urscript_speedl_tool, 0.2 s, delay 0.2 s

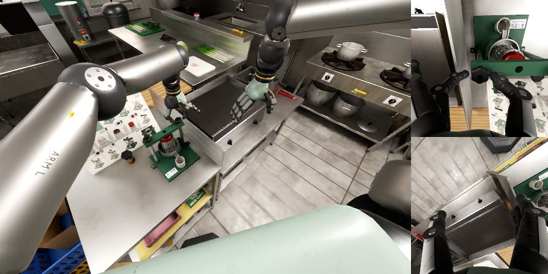R 183 395 439, 0 100 0, -97 0 -24, 126, tips 0 -75 145, 23 74 147, 0 74 147, -23 74 147. L -130 499 517, 0 100 -1, -80 -1 -60, 40, tips 0 30 145, 23 -102 129, 0 -28 147, -23 -103 129. Base. Camera 727, 0 78 63, 100 0 0

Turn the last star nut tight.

speedl(in_tool([0.000, 0.000, 0.000, 0.00, 0.00, 0.00]), a=5) # right
rq_move(0) # right
set_thumb([0.000, 0.000, 0.000]) # right
set_index([0.000, 0.000, 0.000]) # right
set_middle([0.000, 0.000, 0.000]) # right
set_ring([0.000, 0.000, 0.000]) # right
speedl(in_tool([-0.004, 0.005, 0.004, -0.02, 0.03, -2.04]), a=5) # left
rq_move(179) # left
set_thumb([0.000, -0.011, 0.000]) # left
set_index([0.000, 0.000, 0.000]) # left
set_middle([0.000, 0.008, 0.000]) # left
set_ring([0.000, 0.000, 0.000]) # left
set_base([0.000, 0.000, 0.00])
